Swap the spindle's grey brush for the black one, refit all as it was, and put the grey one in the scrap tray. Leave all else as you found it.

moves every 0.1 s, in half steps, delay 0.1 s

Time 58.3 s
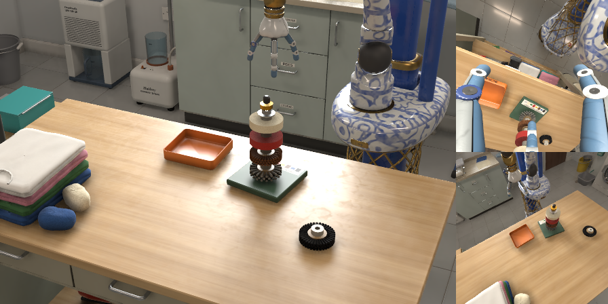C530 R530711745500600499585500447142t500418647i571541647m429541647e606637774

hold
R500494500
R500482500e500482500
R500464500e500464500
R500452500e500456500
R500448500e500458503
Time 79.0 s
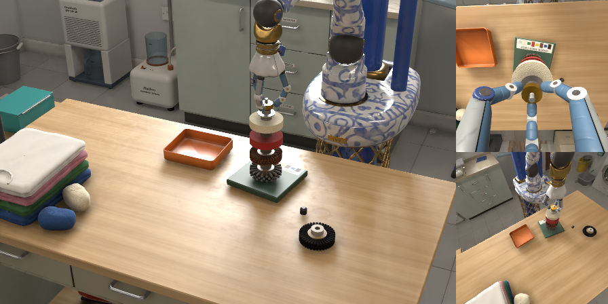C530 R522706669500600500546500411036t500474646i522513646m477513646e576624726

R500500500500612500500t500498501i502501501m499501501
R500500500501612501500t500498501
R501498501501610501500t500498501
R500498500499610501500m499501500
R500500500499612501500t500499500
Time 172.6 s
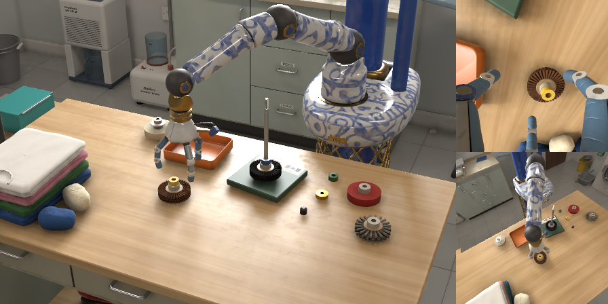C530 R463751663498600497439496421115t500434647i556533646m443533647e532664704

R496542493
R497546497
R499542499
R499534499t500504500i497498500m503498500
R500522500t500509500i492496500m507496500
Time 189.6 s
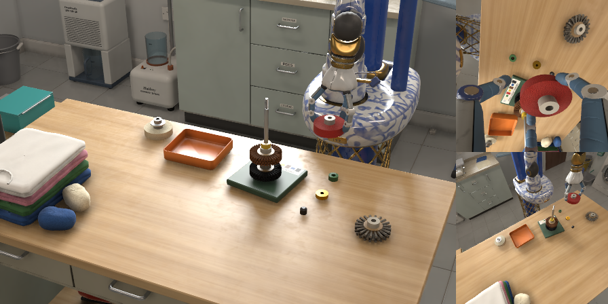C530 R564713660491599488440485421085t500453647i546525646m455524646e585619740

R426426513i486497499
R422430514i485497499m514499499
R416440517m515499499
R409452518i484497499
R405466522i484497498m515499499
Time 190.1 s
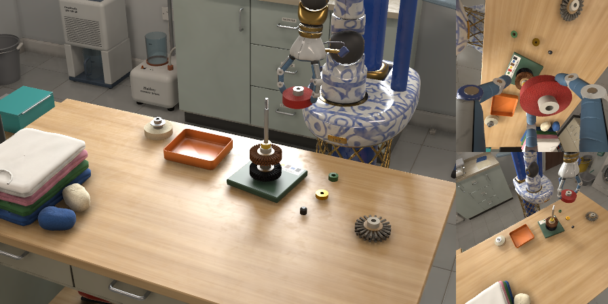C530 R545696664491599488440485421083t500453647i545525647m456524646e583619745

R402480525i483496498m515499499
R409490524i483496498m516499499
R423498521i483496498
R445500514i483497498
R463500511i482497498
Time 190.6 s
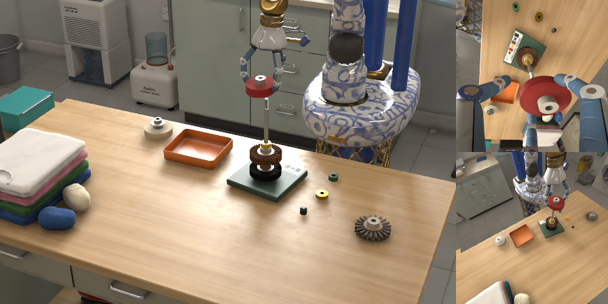C530 R520691671491599488440485421081t500453647i543524647m457524647e579620740

R483498505m516499498
hold
Rm517498498
hold
R506502500
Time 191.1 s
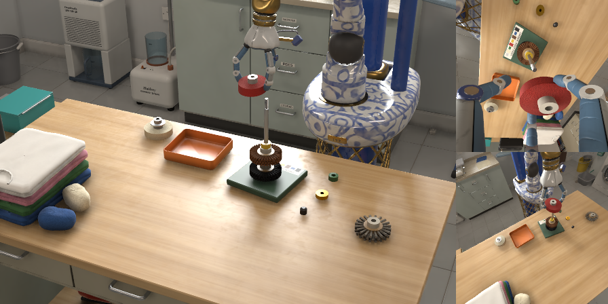C530 R516691672491599488440485421080t500453647i542524647m458524647e578620738

R516504502i483496497m517498497
R528508506503500500500
R539512509
R542516509503500500500
R528520506
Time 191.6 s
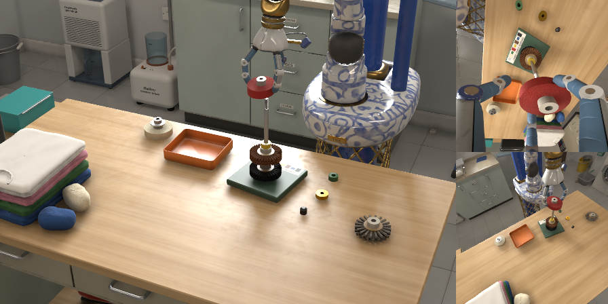C530 R523693674491599489440486421079t500453647i541524646m459523647e580619742

R513524505
R504524502
R503518500i484497498
R500508500m515500498
hold
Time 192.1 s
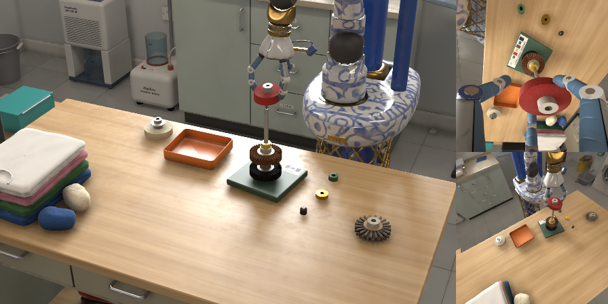C530 R526698674491599490440486421078t500453647i541524646m460523646e580619743

Rm514500498
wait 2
R500500500
R499498499m513500498
R497498494
R497500494
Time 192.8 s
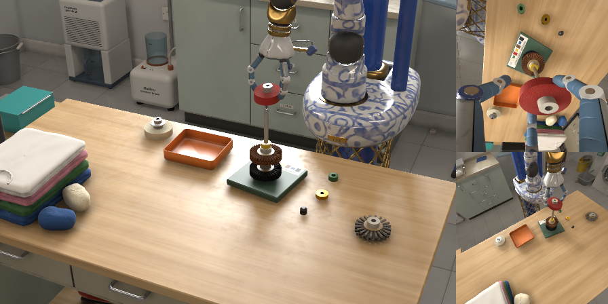C530 R526698674491599490440486421078t500453647i541524646m460523646e580619743

R500500497i485498498m513500499
R506500500
R507500502i486498498
R504500504
R503500506
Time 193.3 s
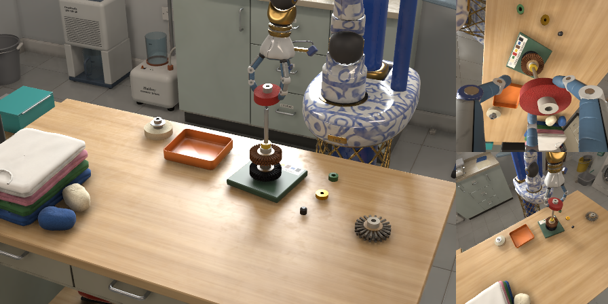C530 R526698674491599490440486421079t500453647i540524646m459525647e580619743

R500500506
R496500504i487497499
R493500504
R493500501
R493500498m513498499
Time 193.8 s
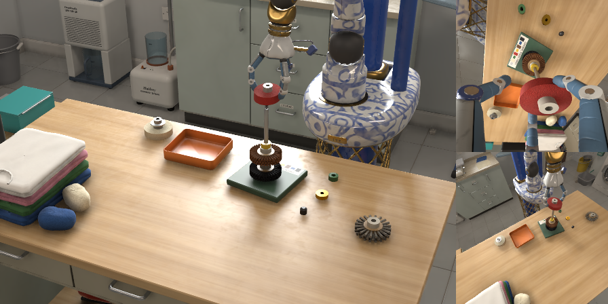C530 R526698675491599490440486421079t500453647i540524647m459525647e581619744

R496500496i487497498
R497500494
R500500494m512498498
R503500497
R504500502m512498498
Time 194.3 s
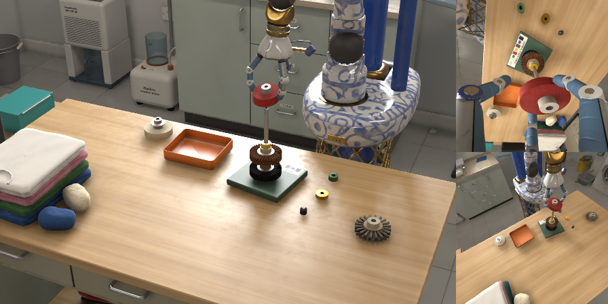C530 R525698674491599490440487421079t500453647i541524647m460524647e580619743

R503502503
R503502503i488498498
Rm512498498
hold
hold
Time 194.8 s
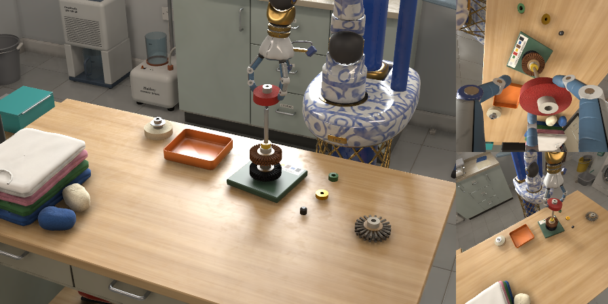C530 R526699674491599490440486421079t500453647i540524647m459524647e580619743

R497514497503500497500
R494528497506500494500
R494530497i489498498
R497526500504500499500m512498499
R499524501
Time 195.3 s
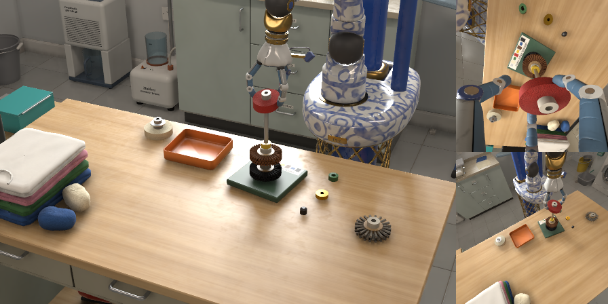C530 R525703674493600493440490421078t500453647i541523646m459523646e579620739

R499528499500500500500
R500540500496500501500
R500552503493500504500
R500560503486500508500i490500500
R501562504480500514500m502499500
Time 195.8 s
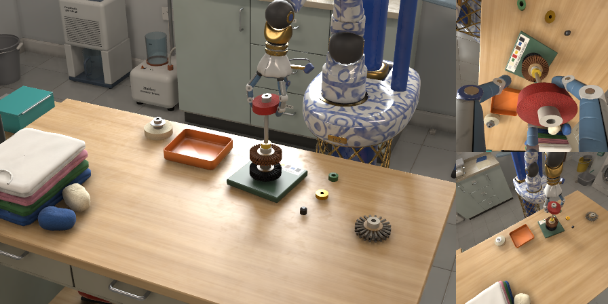C530 R525713674492599491440488421071t500453647i535523645m465523646e579620737

R501566504483500511500i505501501m492501501
R501568501490498507500t500501500i507501501m491501501
R501560501t500495500i512503501m488503501
R501540501t500490500i516506501m485507500
R500518503t500486500i520509500m482510499
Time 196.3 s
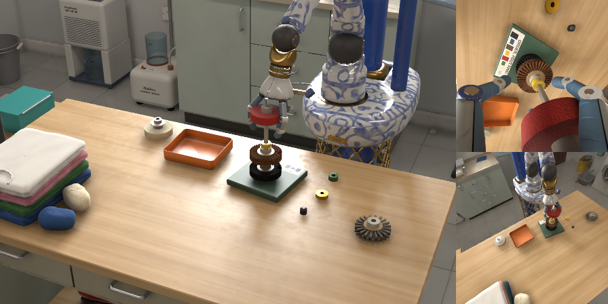C530 R525730674484597480442474423079t500452647i540524646m459524647e578621736

Ri512506499m489507499
Ri504503500m497502500
Ri498500500m502499500
Ri497499500
Rm502499500
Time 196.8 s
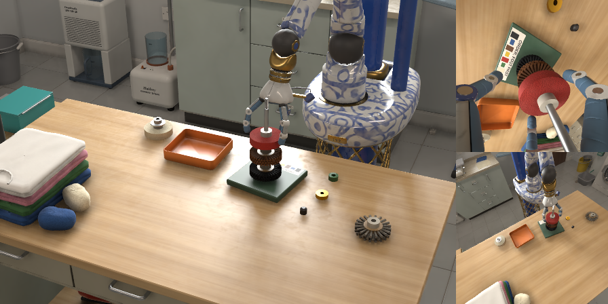C530 R525732674484597480442474423110t500438647i555532647m445531646e577621734

R501496501t500497500i502501500m498501500
R503480503
R507460507
R523444527
R544440543
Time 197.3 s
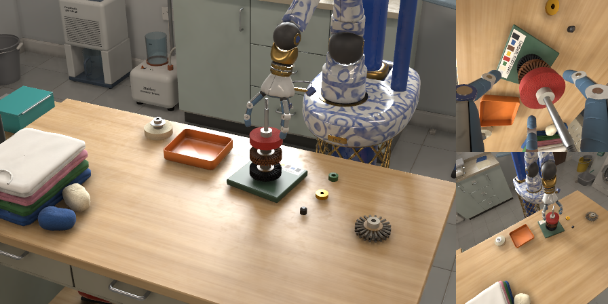C530 R526726675484597479442474423113t500436647i556532647m444532646e579620738

R567454521504500496500
R585476482510500493500t500504500i498499500m503499500
R593502455511500492500t500510500i493496500m508496500
R590524452511500492500t500512500i490494500m511494500
R580554468513500490500i490494500m511494500
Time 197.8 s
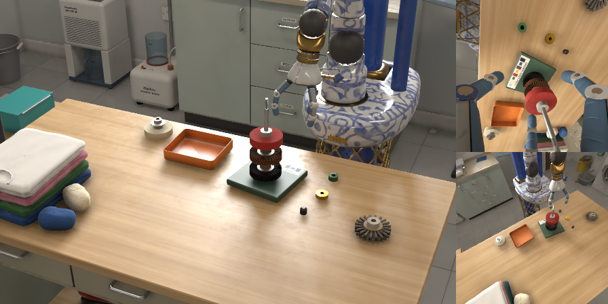C530 R544719675487598484441480422106t500440647i554531647m447531646e583618750

R567580483510500490500i490494500m511494500
R558594494510500490500t500503500i490494500m511494500
R552596502510500490500t500504500i490494500m510494500
R548594504509500492500t500507500i489494500m510494500e509524422
R542586504507500493500t500510500i489494500m509495500
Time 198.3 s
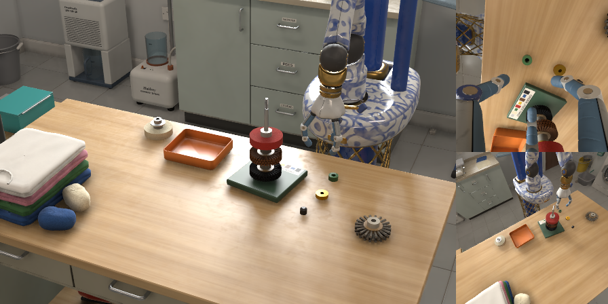C530 R564742671496600496439494421072t500451647i537521647m465520646e583622730

R532566502506500494500t500512500i495498500m504498500
R521544502504500496500t500512500i496498500m503498500
R510520502t500503499i495497499m504497499
R504506502t500504499i490494498m509494498
Rt500502500i499499500m501500500
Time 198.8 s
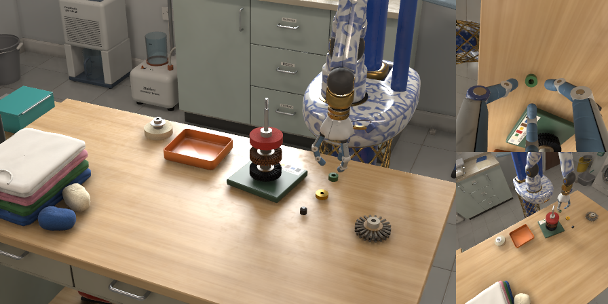C530 R570756671499600500439500421051t500465647i528516647m472516646e585627717

Rt500506499i498499499m502499499
Rt500501500i503502501m498502501
R499510501i500500501m500500501
R499522501t500503499i496497499m504498499
R500532500t500500501i499500500m500500501
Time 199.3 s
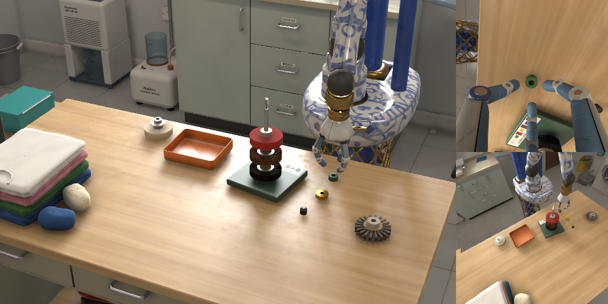C530 R570757671500600500439500421044t500468646i525514646m475515646e584627716

R500534500t500503500i496498499m504498499
R499532501t500500501i503502501m497501501
R499526501t500502501i499499501m501499501
R500516500t500507500i495497501m505497501
R501510501t500512500i490494500m510494500
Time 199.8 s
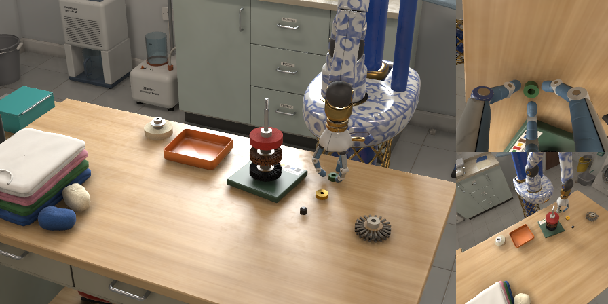C530 R570765671500600500439500421040t500470647i523514646m476514646e583631709

R500504500t500513500i491494500m510494500
Rt500505500i495497500m505497500
Rt500502498i496498498m503498498
Rt500505496i492495495m508495495
Rt500509495i488493493m512493493
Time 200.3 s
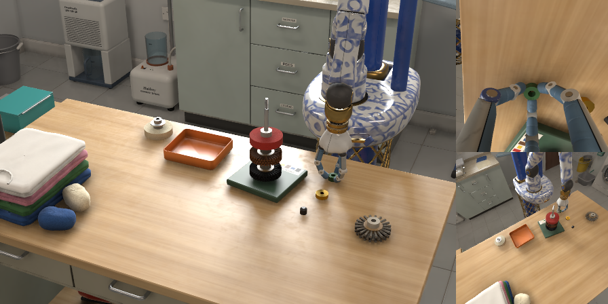C530 R570766671500600500439500421024t500479647i516509647m483510647e583632708

hold
hold
R500480500i489495494
R500456500
R496432501
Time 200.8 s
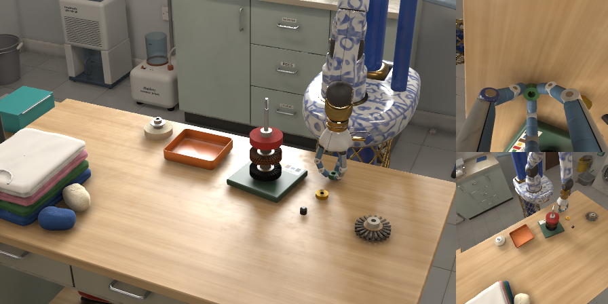C530 R570763671500600500439500421022t500480646i516509646m484509647e583631709

R490414498
R479402498
R469400497
R460400496
R458402496
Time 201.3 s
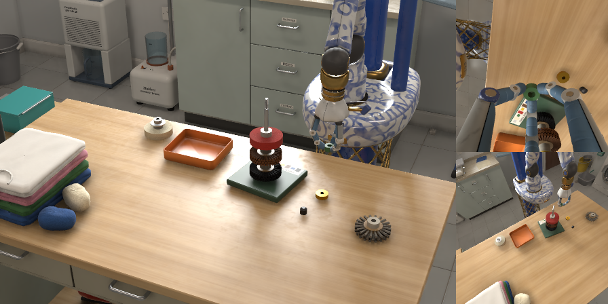C530 R565739671500600499439499421022t500480646i516509646m484509647e584623727

R456402495
R456402495
R456402495
R456402495
R451404495
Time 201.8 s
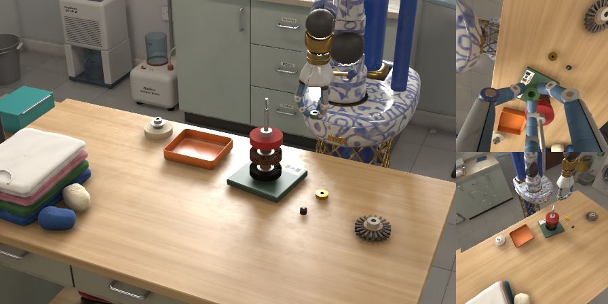C530 R554712670500600500439500421022t500480646i516509646m484509647e583619740

R444408493
R429422493
R415440493
R408462491
R408480491
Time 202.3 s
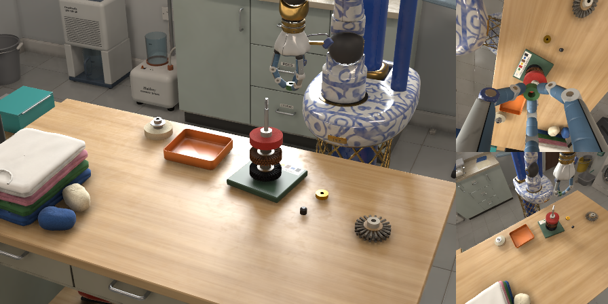C530 R535691669500600500439500420022t500480646i516509646m484509647e580620738

R428492494500500500500
R452498496
R476500498
hold
hold
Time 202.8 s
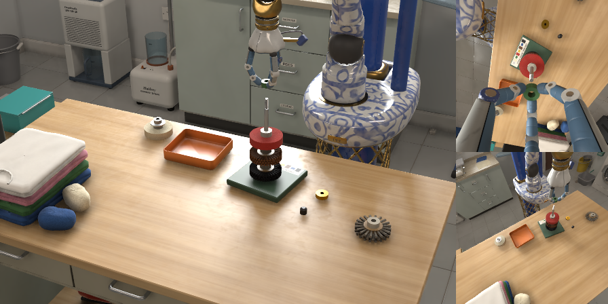C530 R521690668500600500439500420022t500480646i516509646m484509647e575623729

R500500500
R500504500
R500516500
R501530501
R501536501
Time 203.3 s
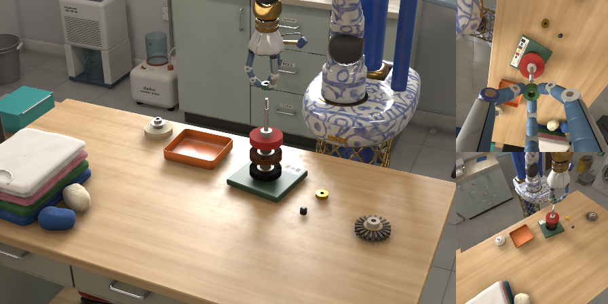C530 R521692668500600500439500420022t500480646i516509646m484509647e575623729

R501536501
R500530500
R500528500
R500540500
R500554500t500508497i489496495m512493494
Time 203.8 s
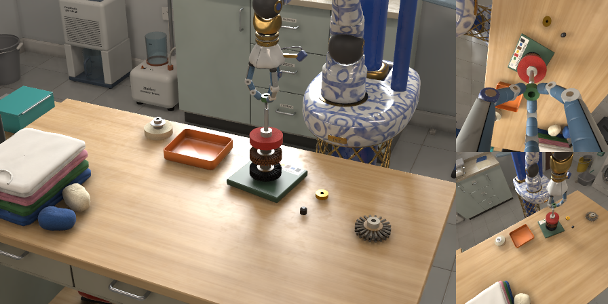C530 R522702669500600500439500421022t500480646i516509646m484509647e575623728

R500562500
R500566500
R499562501
R499552501t500506498i492497497m509495496
R501538501t500502499i497499499m503498499
